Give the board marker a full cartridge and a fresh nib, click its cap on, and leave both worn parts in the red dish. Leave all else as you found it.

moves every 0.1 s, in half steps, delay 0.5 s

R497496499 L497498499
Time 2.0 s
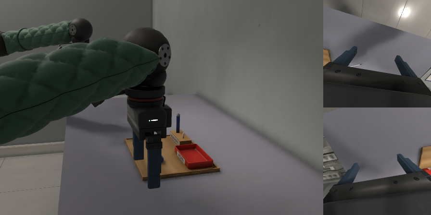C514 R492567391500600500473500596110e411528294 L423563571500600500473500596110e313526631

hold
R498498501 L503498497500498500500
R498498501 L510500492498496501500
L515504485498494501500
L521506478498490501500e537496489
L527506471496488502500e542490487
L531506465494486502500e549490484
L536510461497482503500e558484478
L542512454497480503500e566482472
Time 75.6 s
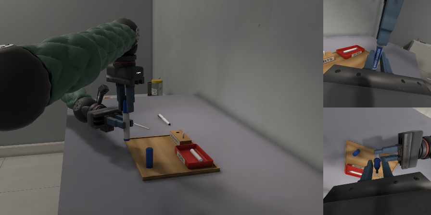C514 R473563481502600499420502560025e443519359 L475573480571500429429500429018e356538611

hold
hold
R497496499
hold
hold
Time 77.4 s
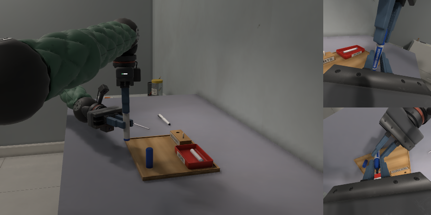C514 R473563481502600499499501600016e442516359 L475573480571500429429500429018e356538611

R499496498502612499500
R497496499503612497500
R499496498503610497500
R499496498502612499500
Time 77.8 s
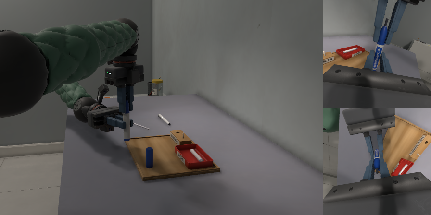C514 R473563481502600499574500568016e442514359 L475573480571500429429500429018e356538610

R499496498502610499500e500490511
R497496499501612497500
R497496499501612497500
R497496499503610497500
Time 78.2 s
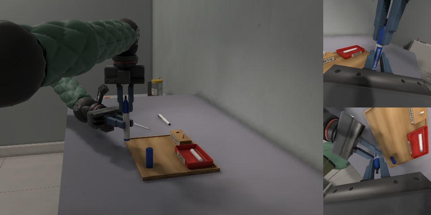C514 R473563481501600499598498481016e441510359 L475572480571500429429500429018e356538611

R499496498503610497500e499490509
R499496498502612499500
R499496498502614499500
R497496499501612497500e498486512
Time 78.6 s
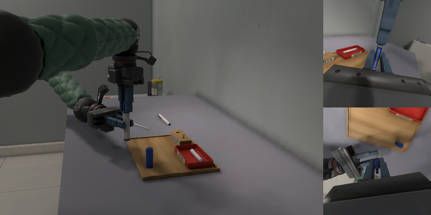C514 R473563481501600499561498420016e441508359 L475572480571500429429500429018e356538611

R497496499501610497500
R497496499502610499500
R499496498504612498500
R499496498501602497500e498486510
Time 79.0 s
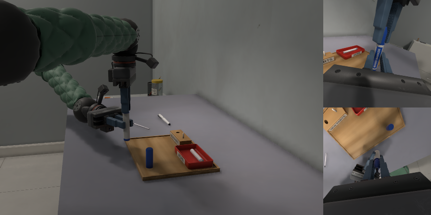C514 R473563481501600499482499402016e440504359 L475573480571500429429500429018e356538611

R499496498502564499500
hold
hold
R499496498499502498510
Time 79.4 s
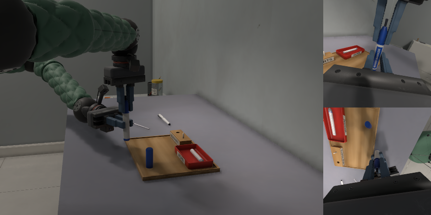C514 R473563481501600499410501456016e439499360 L475572480570500429429500430018e356539611

R499496498499502498508
hold
hold
hold
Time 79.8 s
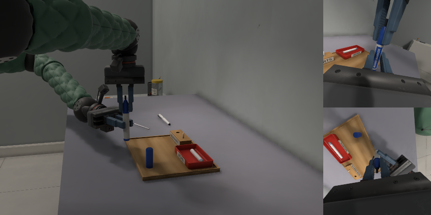C514 R473563481501600499400501492016e438497360 L475572480570500429429500430018e356539611

R497486497
R497470499503500501500
R499460498
R498458496
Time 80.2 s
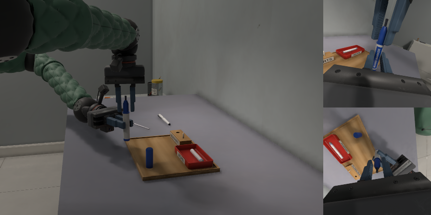C514 R473563481502600499400501492024e438497360 L475573480571500429429500429018e356538611

R498468496
R499482498
hold
hold
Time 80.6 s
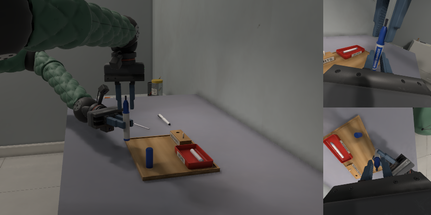C514 R473560481501600500400501493024e438496360 L475573480571500429429500429018e356538611

R497496499500500500476
hold
hold
hold
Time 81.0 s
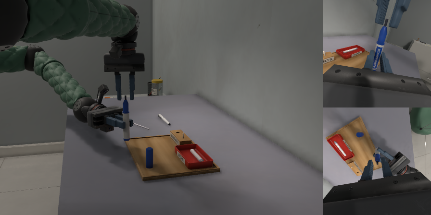C514 R473554481501600500400501493024e437494359 L475573480571500429429500429018e356538611

hold
hold
R499490498
R498480496
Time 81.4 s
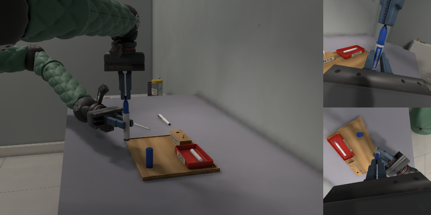C514 R473554481501600500400501493004e437493359 L475573480571500429429500429018e356538611

R497468497
R497466499
R497478499
hold
R499498498
hold
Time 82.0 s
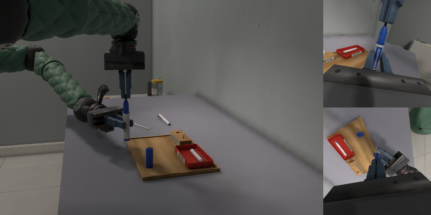C514 R473552481501600500400501493003e437493359 L475573480571500429429500429018e356538611

R501498497502494499500
R519502494504460500500
R542510491504422500500e514540507
R550522490504406500500e516550508
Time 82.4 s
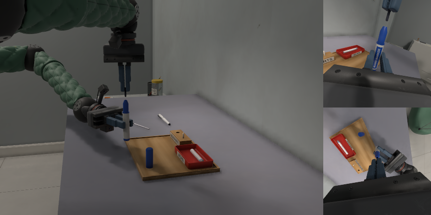C514 R473548481501600500400501493003e436491360 L475573480571500429429500429018e356538611

R548530491506402498500e518556506
R546536490507404497500e518558506
R546536490508402494500e516556506
R546538491508400494500
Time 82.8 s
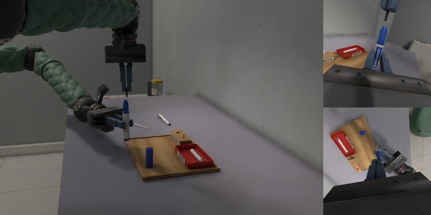C514 R475548481501600501402501480003e437493359 L475572480571500429429500429018e356538611

R544536492508404492500
R544538492508402492500
R544536492509402490500
R545536494509400490500
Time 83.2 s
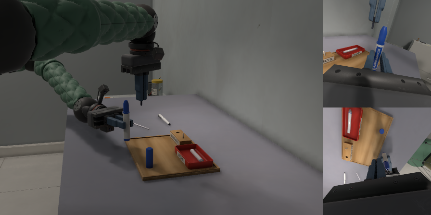C514 R487556479499600506447505415003e440505358 L475573480571500429429500429018e356538611

R544538492509404490500
R544536492510406487500e508542518
R542534491510408487500
R542534491510408487500
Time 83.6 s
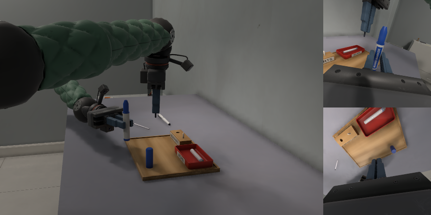C514 R496564478497599510508510401003e442513358 L475573480571500429429500429018e356538611

R543536493511406485500
R541544494511410485500
R534558492509420485500
R526566494508438488500
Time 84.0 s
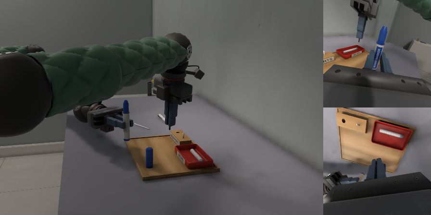C514 R508573476496599515578512439003e443523360 L475573480571500429429500429018e356538611

R512550497505466491500
R502526499
R497508499
R497500499
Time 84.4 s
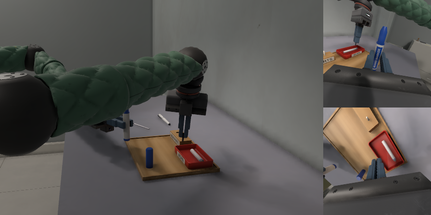C514 R516581475494598519600506495003e444530362 L475573480571500429429500429018e356538611

hold
hold
R498498501500500500514
hold
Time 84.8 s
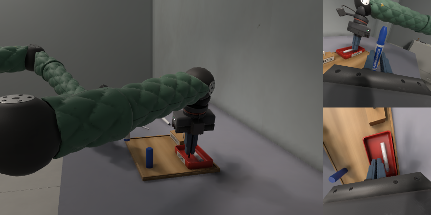C514 R520593474495598521597500525003e444537362 L475573480571500429429500429018e356538611

hold
hold
R499488503498504501504
R497458514494516502500
R494440533491534504504
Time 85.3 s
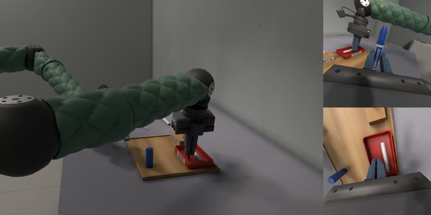C514 R520593474495598521597500525003e444537362 L475573480571500429429500429018e356538611

R492454558487556505500e510470585
R492478575483572507500e506474606
R492492579483578505500
R492494584482582503500
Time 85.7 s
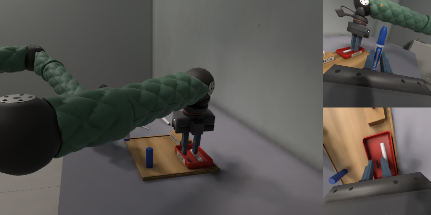C514 R520592475495598520598501522021e444537363 L475573480571500429429500429018e356538611

R492488584482582499500
R491492571486572497500
R492500538492540497500
R496506506497512499500
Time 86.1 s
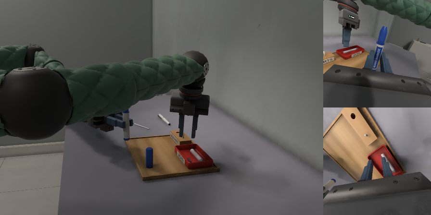C514 R519584488497599511597506478025e446529376 L475573480571500429429500429018e356538611

hold
hold
hold
hold
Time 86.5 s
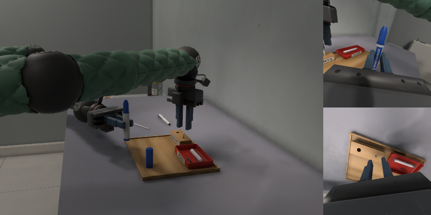C514 R517583505500600500572500430025e445524398 L475573480571500429429500429018e356538611

hold
hold
hold
hold
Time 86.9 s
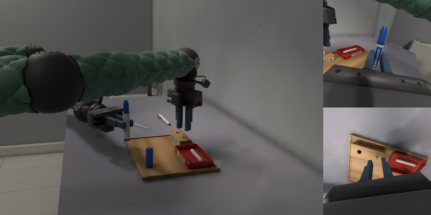C514 R517584505500600500571500429025e445525400 L475573480571500429429500429018e356538610

hold
R498496496
hold
hold
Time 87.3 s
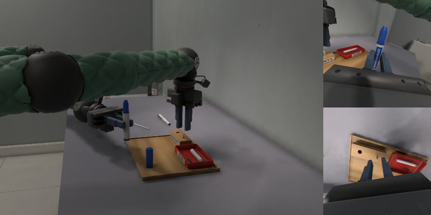C514 R517584505500600500571500429025e445525400 L475573480571500429429500429018e356538611

hold
R499520498500500500493
R499538498
R499532498
R499508498502500499500
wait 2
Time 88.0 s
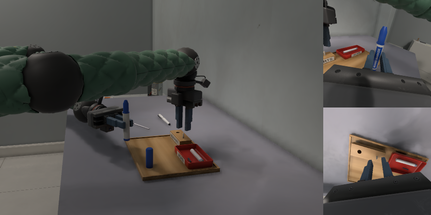C514 R517585505500600500571500429025e445525400 L475573480571500429429500429018e356538611

hold
R499498498500500500482
hold
hold
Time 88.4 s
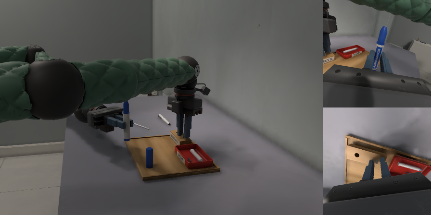C514 R518591505500600500571500429018e445528400 L475573480571500429429500429018e356538611

hold
hold
hold
R497474497
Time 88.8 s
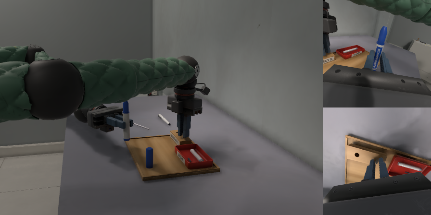C514 R518591505500600500571500429004e445528400 L475573480571500429429500429018e356538611

R493450494
R469436483
R444438469
R434438461
R431436460
R430440462498500501500
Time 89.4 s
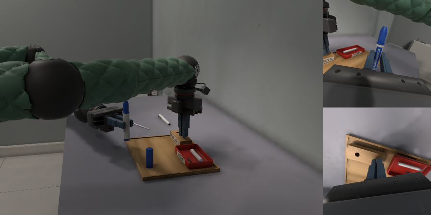C514 R517589505500600500571500429004e445527400 L475573480571500429429500429018e356538611

R431438464
R430436462
R431436460e494468459
R431440460e493470462
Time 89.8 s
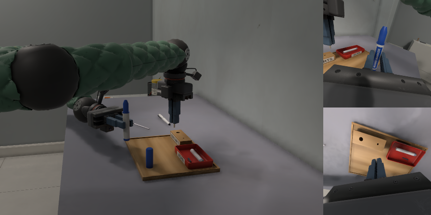C514 R506574498501600500571500429004e445518384 L475572480571500429429500429018e356538611

R430438462e492478460
R430448462
R435456464498500501500
R459480476
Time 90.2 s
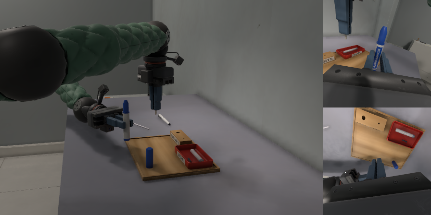C514 R491561491502600500571499429004e443510372 L475573480571500429429500429018e356538611

R484498492
R497504497
hold
hold
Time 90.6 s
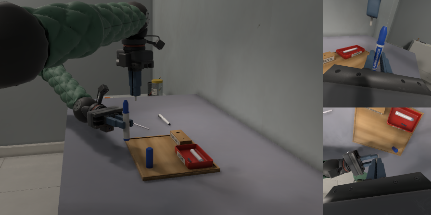C514 R478551484501600500571499429004e441505363 L475573480571500429429500429018e356538611

hold
hold
hold
R498498501
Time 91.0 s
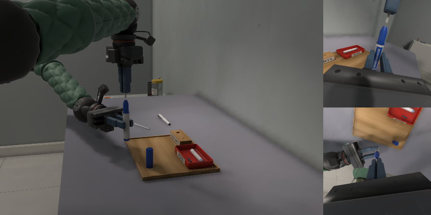C514 R473549481501600499571498429004e440504360 L475573480571500429429500429018e356538611

hold
hold
hold
hold
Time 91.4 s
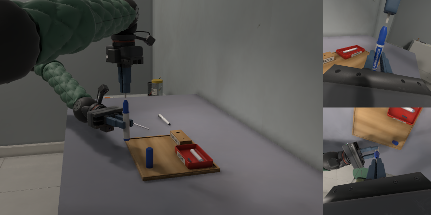C514 R473549481501600499571498429004e440504360 L475572480571500429429500429018e356538611

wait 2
R499500498
R501504497
R498508496
R498510496
R499512498
R499514498
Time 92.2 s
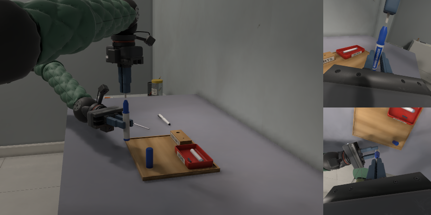C514 R473549481501600499571498429004e440504360 L475573480571500429429500429018e356538611

R497516499
R499518498
R499510498
hold
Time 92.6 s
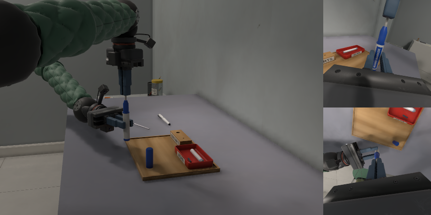C514 R473551481501600499571498429004e440505360 L475573480571500429429500429018e356538611

R498496496
R498490496
hold
R499496498
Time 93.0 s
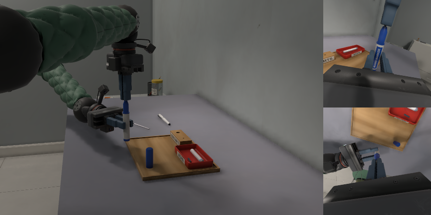C514 R473555481501600499571499429004e441507360 L475573480571500429429500429018e356538611

hold
hold
hold
R497496499500500500522
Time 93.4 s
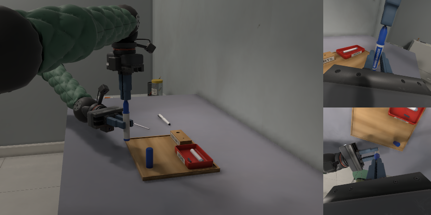C514 R473554481501600499571499429004e441506359 L475572480571500429429500429018e356538610

hold
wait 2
R503478492502500499509
R511446485
R521456474500500500505
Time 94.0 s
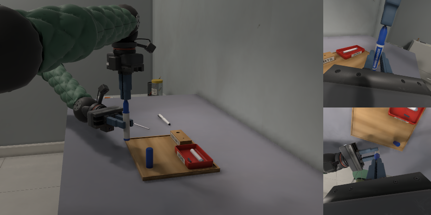C514 R473554481501600499571499429009e441507360 L475572480571500429429500429018e356538611

R533510460500500500500
R542558454e503536477
R542576454
R537578459
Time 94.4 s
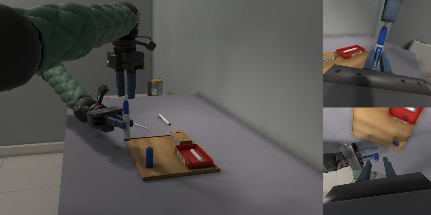C514 R475549480501600500571499429035e440505359 L475573480571500429429500429018e356538611

R534578462
R532582463502500499500
R526584469503500501500
R517570478
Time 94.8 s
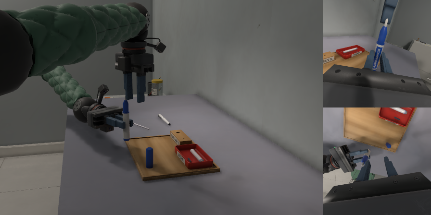C514 R482555472501600499571499429040e440507354 L475573480571500429429500429018e356538611

R507538491
R499510498
hold
hold
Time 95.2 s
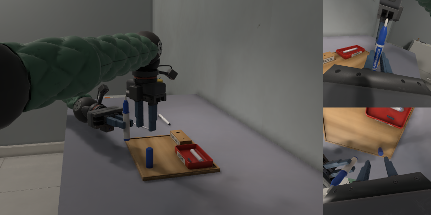C514 R489573465501600500571500429040e440516348 L475573480571500429429500429018e356538611

hold
hold
hold
R498496501
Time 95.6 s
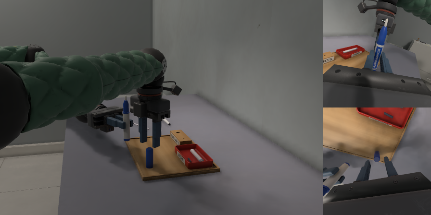C514 R491581463500600501571500429040e440522346 L475573480571500429429500429018e356538611

hold
R498496501
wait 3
R497520499500500500494
R497540499498500501500e506522515
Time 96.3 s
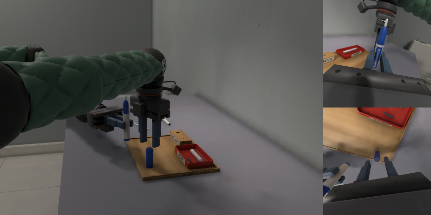C514 R491581463500600501571500429040e440522346 L475573480571500429429500429018e356538611

R497550499e507526517
R500542500e506526515
R499528498e505524511
R497508499e504514509
R497500499e503508512
hold
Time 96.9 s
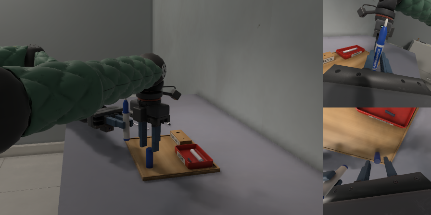C514 R491586463500600500571500429034e440524347 L475573480571500429429500429018e356538611

hold
R500492500499500498466
hold
hold
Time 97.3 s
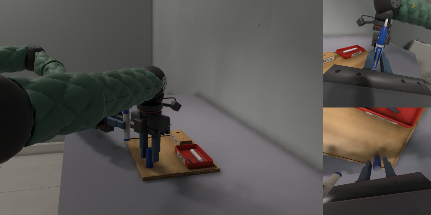C514 R491593463500600500571500429034e441526347 L475573480571500429429500429018e356538611

hold
hold
hold
R498490501
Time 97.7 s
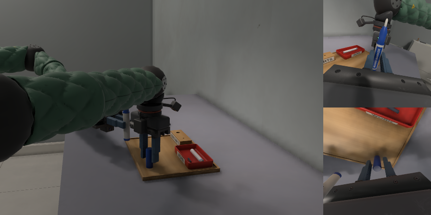C514 R491593463500600499571499429030e440526347 L475572480571500429429500429018e356538611

R496476500
R487444495
R478412490
R476400489
R475398491
R474398489e493460499
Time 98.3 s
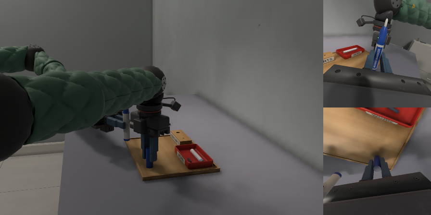C514 R491592463500600499571499429020e441526347 L475573480571500429429500429018e356538611

R475400491e492456501
R474404505
R469410524500500500500
R466426553
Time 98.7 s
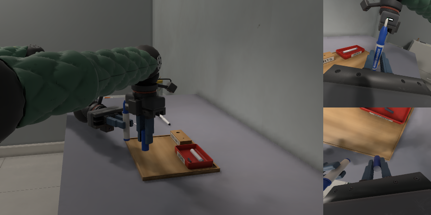C514 R488577461501600499571499429020e439519344 L475572479571500429429500429018e356538611

R467446577
R467466587499500498500
R471480580
R480492550
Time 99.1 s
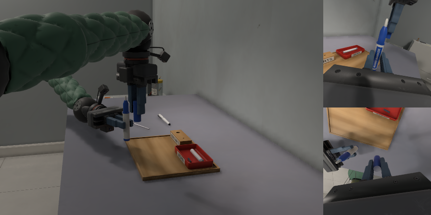C514 R482556461501600500571499429020e436509343 L475573479571500429429500429018e356538611

R493502514
hold
hold
hold
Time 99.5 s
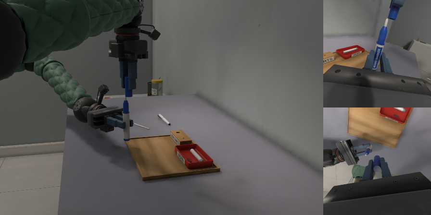C514 R476544475501600499571499429020e438502355 L475573480571500429429500429018e356538611

R497498499
hold
hold
hold
